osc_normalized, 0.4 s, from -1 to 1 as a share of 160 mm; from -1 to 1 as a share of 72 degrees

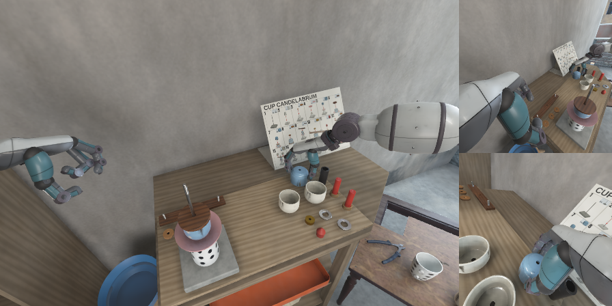R 762 -411 63, -4 17 -98, 97 23 0, 66, tips 22 13 153, 34 98 154, 9 101 155. L 855 234 346, -30 -29 -91, -69 73 -1, 29, tips 24 -24 133, 24 -92 135, 9 -54 93. Camera 374 142 652, 69 -41 -59, -57 -82 -10

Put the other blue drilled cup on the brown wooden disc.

[-0.002, -0.001, -0.028, 0.000, 0.000, 0.000, -0.31, -0.001, -0.042, 0.001, 0.001, 0.054, 0.001, 0.000, 0.038, 0.001, 0.000, 0.000, 0.000, 0.000, 0.000, 0.000, 0.51, 0.000, 0.000, 0.000, 0.000, 0.000, 0.000, 0.000, 0.000, 0.000]
